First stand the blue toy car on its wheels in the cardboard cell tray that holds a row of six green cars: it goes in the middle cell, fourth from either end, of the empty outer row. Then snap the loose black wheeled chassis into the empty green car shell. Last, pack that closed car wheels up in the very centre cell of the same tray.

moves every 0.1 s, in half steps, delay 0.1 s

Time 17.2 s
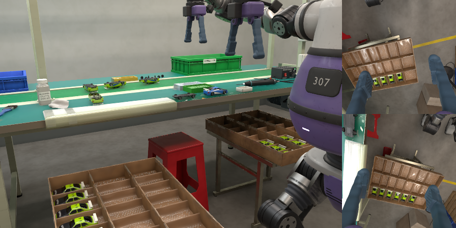C516 R520515549500600500544500410100e562482614 L544520452500600500544500410100e595476390

hold
R502504509500508500500
R503512521500522500497
R506520536500538500500
R507526551500552500500
R510530557500560500500
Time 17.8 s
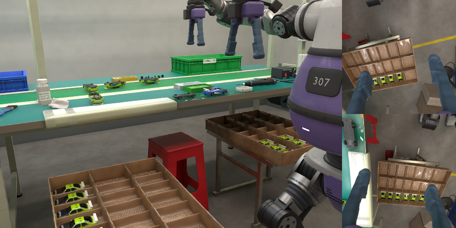C516 R521518555500600500523500403097e564488616 L544520452500600500544500410100e595476390

R511532560500564500496e534566522
R511532560502564498500e540554521
R511532560502564498500e543546518
R512532556500562500500e547538517
R514534556500562500496e550532515
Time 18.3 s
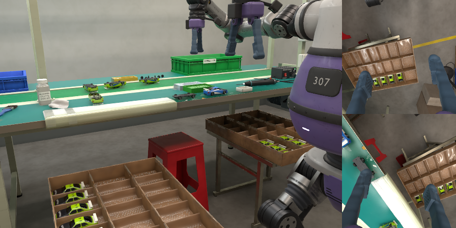C516 R524527571500600500463500407093e575505622 L544520452500600500544500410100e595476390

R516536557502562498500e554526516
R516534555502562500500e556514515
R516534555502564500500e560498515
R518536555500564500496e562490514
R517536553500562500500e566482515
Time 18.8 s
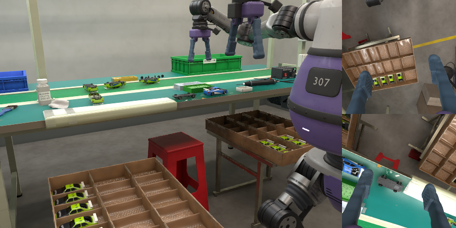C516 R529536587500600500417500445085e591510626 L545520452500600500544500410100e595476390

R519536553500562500500e565470512
R521536552500562500500e558466507
R521536552502564500496e554474504
R521538552502564500500
R522540550500562500500
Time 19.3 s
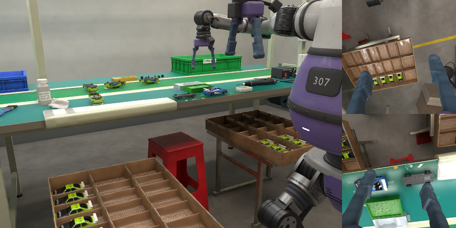C516 R534547602500600500400500503081e608503629 L545520452500600500544500410100e595476391

R522538550500562500500
R524540550500562500496e544512495
R526540549500562500500e540514495
R526540547500562500500e540510495
R526540547502562500500e536510494
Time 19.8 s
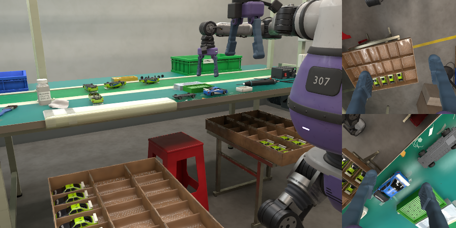C516 R541558615500600500419501559077e619504628 L545521452500600500544500410100e595476390

R524538546502560500497e528508494
R520532539500550500500e524506495
R516524528500538500500e515508495
R511514517500522500500
hold
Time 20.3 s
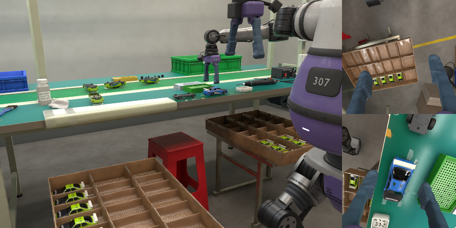C516 R547567626500600500455501589074e626507626 L544520452500600500544500410100e595476390

R500500500502502500500
hold
hold
R500502500
R498518502500498502500
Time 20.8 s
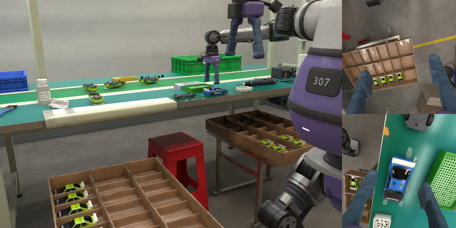C516 R547567626500600500457500590074e627507626 L544520452500600500544500410100e595476390

R495534503498498502497
R496540501498498500500
R496538499500498500496e494508501
R498534500e496512499
R500530500e496510499
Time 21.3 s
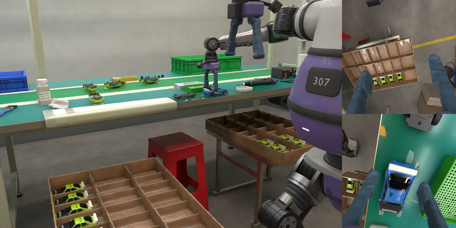C516 R546576626500600500455500590070e626508626 L544520452500600500544500410100e595476390

R500518500
R502506500
hold
R500500500500500500472
hold
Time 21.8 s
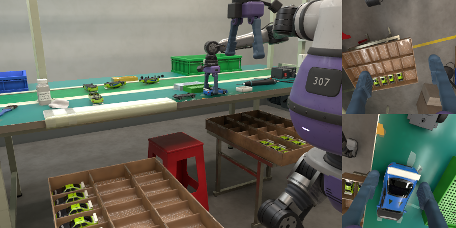C516 R546579626500600500455500590070e625509626 L545520452500600500544500410100e595476390

hold
hold
hold
hold
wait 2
R500478500
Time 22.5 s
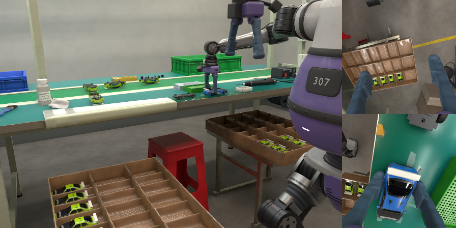C516 R546579626500600500455500590052e625509626 L544520452500600500544500410100e595476390

R497454495
R486440472e493494503
R471442448
R459466427
R454492414e441500509
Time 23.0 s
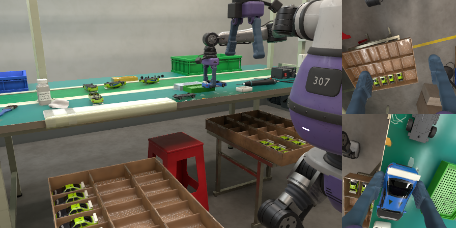C516 R543568621499600500455500590051e623507627 L545520452500600500544500410100e595476390

R451504409
R451506409
R451506407498500502500
R451506409e417490496
R451506409e408492488
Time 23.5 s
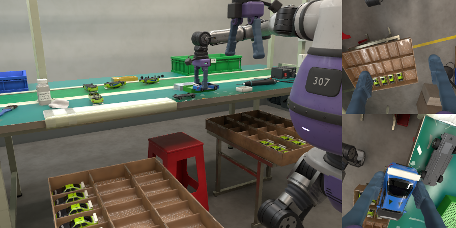C516 R529568596499600500456500590051e603505629 L544520452500600500544500410100e595476390

R451508409500502500500e402488480
R453510410
R453514410
R453518410
R455522410
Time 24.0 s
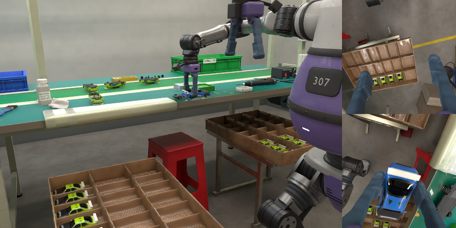C516 R516571571500600500457500590051e575500622 L544520452500600500544500410100e595476390

R456524410
R456526410
R456530410498502502500
R458534411
R460536413e432496419
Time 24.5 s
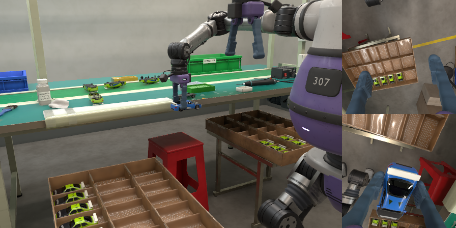C516 R503578546500600500457500590051e550496606 L544520452500600500544500410100e595476390

R459538415
R459542415
R461546416
R463546416
R465546418500502502500
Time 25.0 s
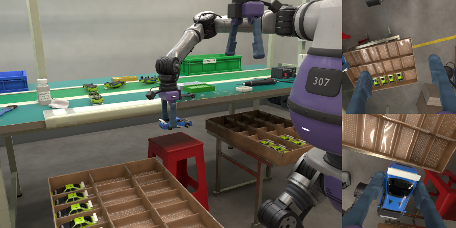C516 R492590521500600499457501590051e533499581 L544520452500600500544500410100e595476391

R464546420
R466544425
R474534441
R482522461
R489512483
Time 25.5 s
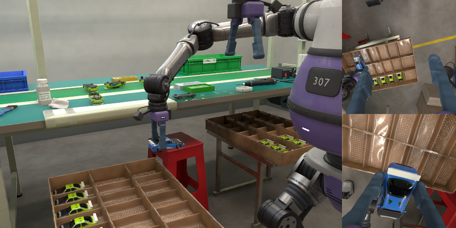C516 R484602501499600499458500591051e527509558 L544520452500600500544500410100e595476391

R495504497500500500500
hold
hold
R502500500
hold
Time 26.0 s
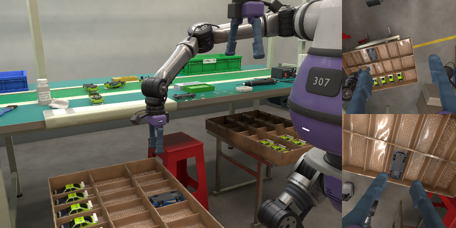C516 R482603498499600499458500591042e527510554 L544520452500600500544500410100e595476390

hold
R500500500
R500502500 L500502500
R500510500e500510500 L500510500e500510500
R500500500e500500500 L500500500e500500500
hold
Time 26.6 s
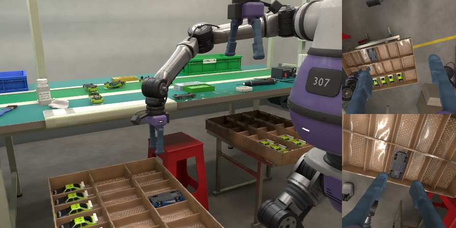C516 R483604498499600499458500591042e527511554 L545521452500600500544500410100e595477390

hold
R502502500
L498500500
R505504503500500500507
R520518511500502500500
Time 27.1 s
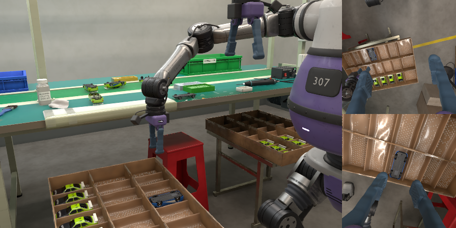C516 R483603498499600499458500591042e527510554 L544521452500600500544500410100e595476390

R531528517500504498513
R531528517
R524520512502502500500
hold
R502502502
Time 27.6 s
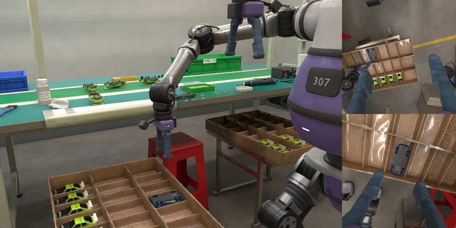C516 R489609502500600500460500592055e527512558 L544520452500600500544500410100e595476391

hold
hold
R500504500 L500502500
R500512500e500512500 L500512500e500512500
R500524500e500524500 L500526500e500526500
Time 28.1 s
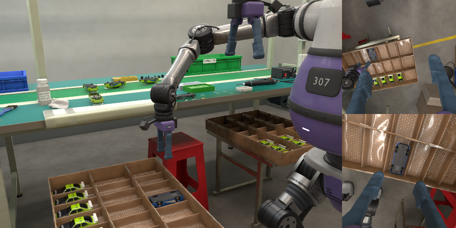C516 R489610502499600500460500592055e527512558 L544520452500600500544500410100e595476391

R500538500e500536500 L500538500e500536500
R500548500e500544498 L500546500e500544498
R500550500e501548496 L500550500e500546498
R500544500e500542498 L500544500e500542498
R500538500e500538500 L500538498e500538500
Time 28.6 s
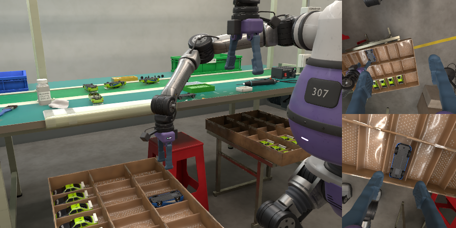C516 R490621502500600500460500592055e527522558 L544531452500600500544500410100e595486390

R500538500e500538500 L500538498e500540500
R500540500e500540500 L500540500e500540500
R500538500e500540500 L500540500e500538500
R500534500e500536500 L500534500e500536502
R500536500e500536500 L500536500e500536500
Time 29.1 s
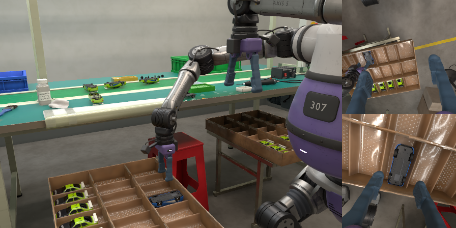C516 R490632502500600500460500592055e527533558 L545543452500600500544500410100e595497390

R498534500e500536500 L500534500e500536500
R500536500e500536500 L500536500e500536500
R500536500e500536500 L500536500e500536500
R500530500e500532502 L500530500e502532502
R500518500e499522504 L500518500e502524502
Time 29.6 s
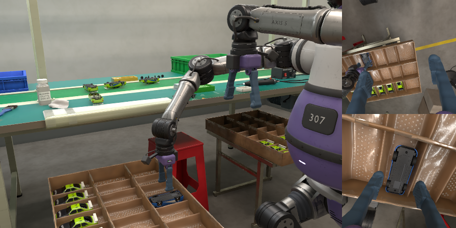C516 R490642502500600500460500592055e527543558 L545552452500600500544500410100e595507390

R500504500 L500504500
hold
hold
hold
hold
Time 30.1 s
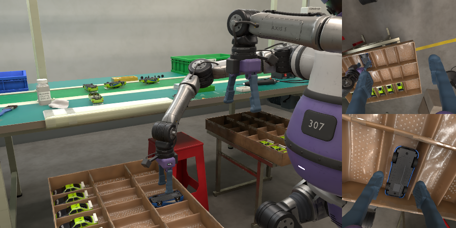C516 R489644502499600500460500592055e527546558 L544554452500600500544500410100e595510390

R504514501
R506530501498498498500
R505536503
R503532503
R504528501
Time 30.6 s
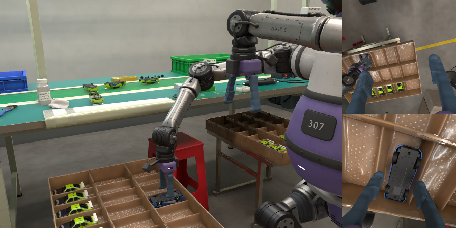C516 R490649502501600500460501591055e528549557 L544555452500600500544500410100e595510390

R502522498
R503514497
R501506494
R501504496
R500504500
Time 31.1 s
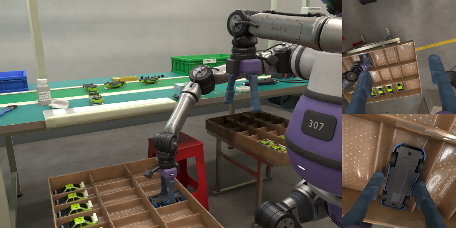C516 R491654502501600500460501591055e528552555 L544554452500600500544500410100e595510390

R500506502
R500508502
hold
hold
hold
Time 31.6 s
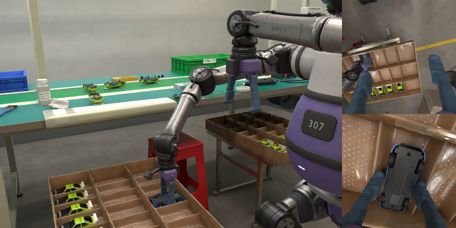C516 R491655502500600500460501591055e528553555 L545555452500600500544500410100e595510390

R500502500500500500483
hold
hold
hold
hold
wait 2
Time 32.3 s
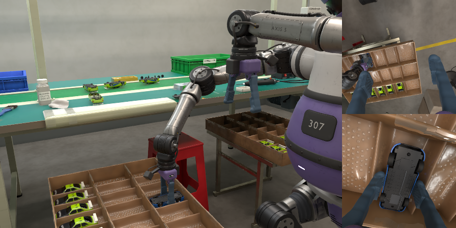C516 R491655502500600500460500592051e528553555 L545555452500600500544500410100e595510390

hold
R498478498 L490512500497508505500
R495454497 L480524500495518515496
R491430496 L472534498493528523500
R495420495500498500500 L464540496492534527494
R498424489500486502500 L459546499492538529500
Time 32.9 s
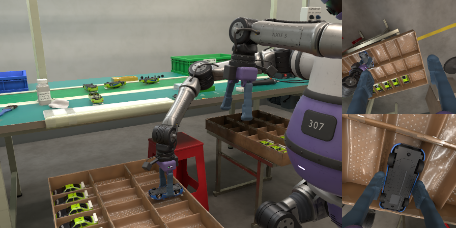C516 R490644501500600499459501591051e528548558 L539560451487599497529501404093e595512390

R501434486497474503500 L459548501493540531500
R502454482495460505500 L460546503497538534500
R502470480494450507500 L462546504501538533495
R505476479494446509500e500484508 L462548506503540533500e515536469
R505476479492444508500e500484510 L462548506505538534500e515540471
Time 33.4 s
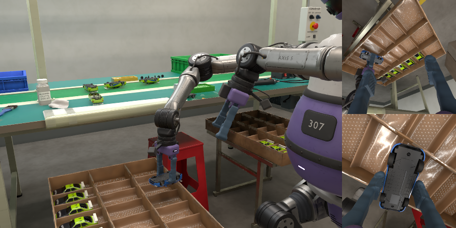C516 R490631497496600496435501576051e527540562 L529572452461592502495500400088e596520385

R505478479490444506500 L465546511507538532500e517548471
R505478477489446504500 L465548511510540531495e519556469
R507478477489446504500 L467548511511540531500e523558470
R505478477489444504500 L468548513516538530497
R507478477487444501500 L468548515518538529500
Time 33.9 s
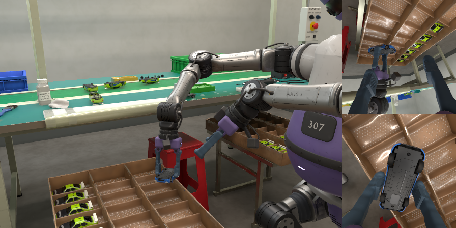C516 R492624490496598483404500527051e527537565 L519587456439573530455500411080e601533377

R507478477487448501500 L470546514519538527500
R506484481492458500500 L477538511516530520500
R503488486494468499500 L482528506513522515500
R503488488494472499500 L484522507511518513500e498518508
R505488489494474499500 L484520507510518510495e504548511
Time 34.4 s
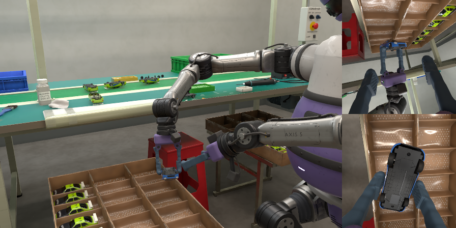C516 R493619485505597474401501486051e528539566 L512597459439555558431500427080e603544376

R505488489494472499500 L484524509512520511500
R505488489494470499500 L484528509513522513500
R505488487494468499500 L486528509513522513500e525616544
R505486489494470499500 L486524507513520513500e517594553
R505488489495472497500 L488524508514518511500
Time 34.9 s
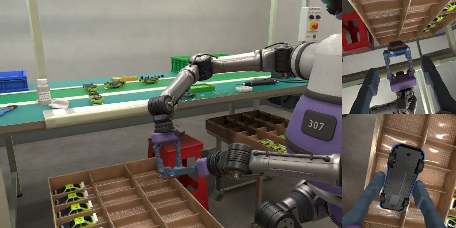C516 R495616482514595471409500458051e527540564 L508604461447541575418501442075e607568383

R502492492497482497500 L493516505508514508500
L497506503
R502498500500498500500
hold
R500500500 L500500498500500500497
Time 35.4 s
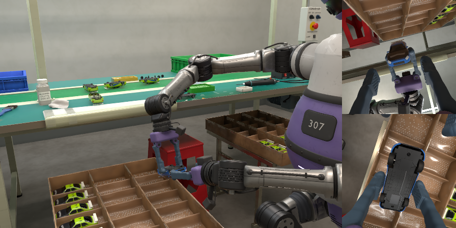C516 R495614481518594471415501448051e527540561 L506607462452535581414500449075e608577391

L494504507
L487510522500498500494
L482514533
L482514533
L481514531
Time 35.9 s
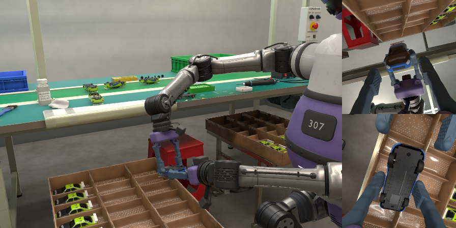C516 R495615481518594472415501448051e527540561 L504608466451534580414500448069e606578395

L481512529498500500497
L484512527
L484510525500498500500
L490508518
hold
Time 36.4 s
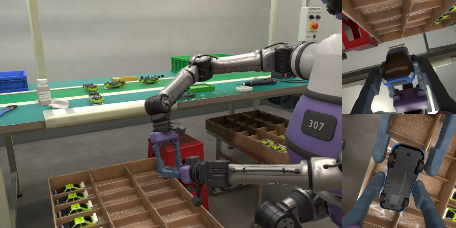C516 R495615481518594472415501448051e527540561 L499612475451535580414500448066e601578405

hold
L500500500500500500472
hold
hold
hold
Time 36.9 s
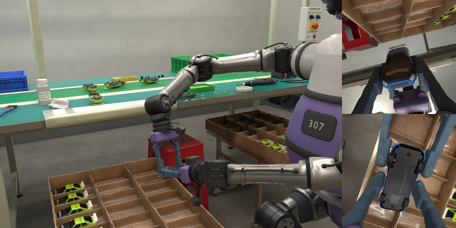C516 R495615481518594471414501448051e527540561 L499612475451535580415500448053e601578406

hold
hold
R500500500500500500521
hold
hold
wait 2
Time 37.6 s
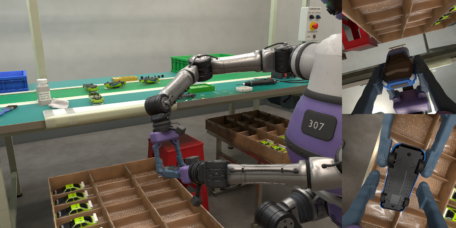C516 R495615481518594471414501448072e527540561 L499612475451535580415500448052e601578406

hold
R500496502
R496480507
R490464516500500500503
R478460534
R469464546 L500500500503500497500
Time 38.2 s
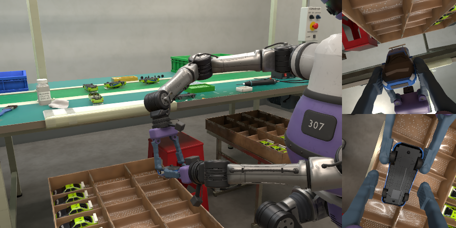C516 R494610483518594471414501448073e527539563 L499612475451535580415500448052e601578406

R473480545498498500500 L500500500509494486500
R480492534 L500498500516488473500e496492491
R490498518 L500498500527480455500
L500498500538474439500
R500500500 L500498500544468430500
